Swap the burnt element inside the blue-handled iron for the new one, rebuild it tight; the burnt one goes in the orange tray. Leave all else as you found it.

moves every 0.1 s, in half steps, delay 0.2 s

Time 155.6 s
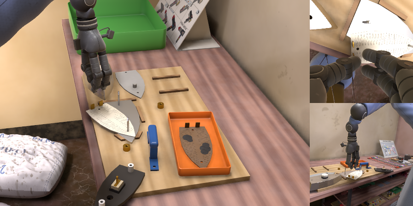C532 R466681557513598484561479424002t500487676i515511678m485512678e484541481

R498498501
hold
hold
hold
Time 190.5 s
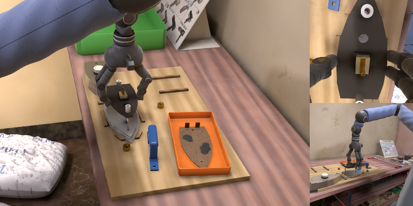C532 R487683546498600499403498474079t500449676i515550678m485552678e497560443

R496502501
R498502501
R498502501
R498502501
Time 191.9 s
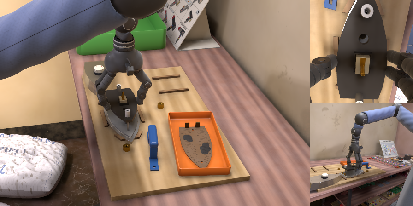C532 R487687546498600499403498475079t500449676i515550678m485552678e499562444

R498502501e502504500
R498502501e504506499
R496504499e505508497
R498506500e505510497
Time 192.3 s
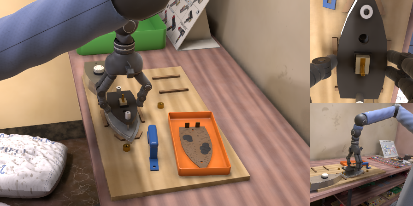C532 R487689546498600499403498475079t500449676i515550678m485552678e499563445

R498504501e505510497
R498502501e505508497
R496504501e505508497
R498504500e505508497
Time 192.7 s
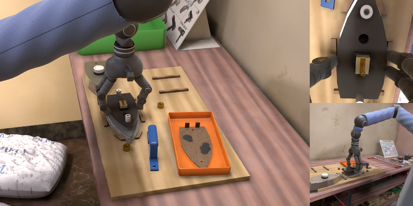C532 R487692546498600499403498475079t500449676i515550678m485552678e501565445

R498504500e505510497
R498504501e505510497
R498504501e502508499
R498504501e502506499
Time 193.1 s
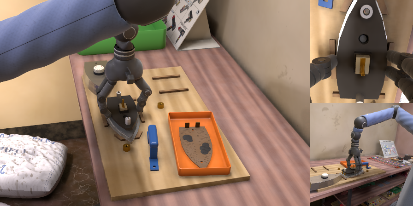C532 R487695545498600499403498475079t500449676i515550678m485552678e501566446

R498502501e505508497
R498502501e505508497
R498502501e505508497
R496500501e503506497
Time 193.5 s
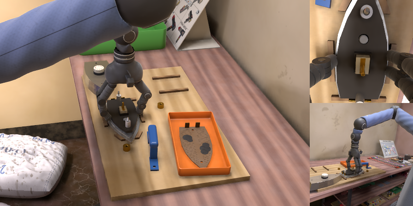C532 R487696545498600499403498475079t500449676i515550678m485552678e502567446

Re501504496
hold
hold
R498492501
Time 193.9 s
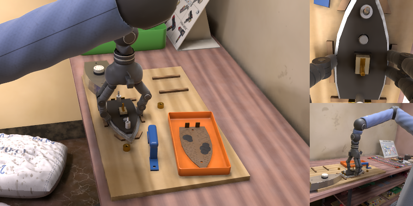C532 R487697546498600499403498475079t500449676i515550678m485552678e502568447

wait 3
R498496501t500526495i500480497m500479497
R498502501t500511499i500492499m500491499
Rt500499500i500501500m500501500
R498498500t500498500i500502500m500502500
R498482500t500497500i500503500m500503500
R495466505t500497500i500504500m500504500
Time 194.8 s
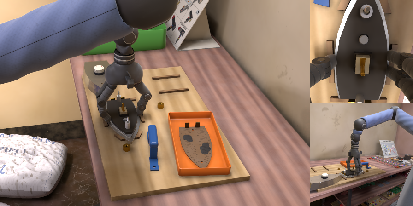C532 R487697546498600500403498475082t500447676i515551678m485553678e502568447

R485454527t500489500i500510500m500510500
R473454551t500483500i500517500m500517500e490472541
R463466578t500485500i500515500m500513500e494476570
R458482591e498486588
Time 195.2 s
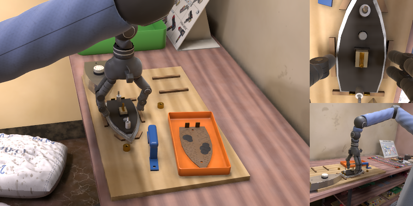C532 R486692547498600500403498475091t500443677i515556678m485558678e501565447

R455490596e498494594
R455488594502500499500e492494593
R455488594e490496592
R455488594e488500592
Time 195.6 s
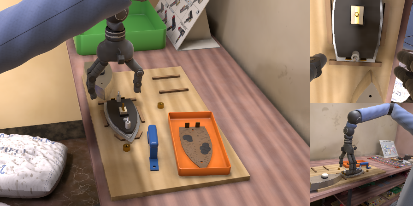C532 R478687565498600499403498475119t500428677i515570678m485570678e499561465

R455490594e484500593
R455490594
R456490590500500498500
R460494583
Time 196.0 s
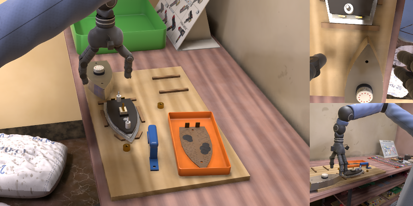C532 R468685587499600500403499475120t500428677i515570678m485571678e495559491

R472508557
R485522529
R494518509
hold
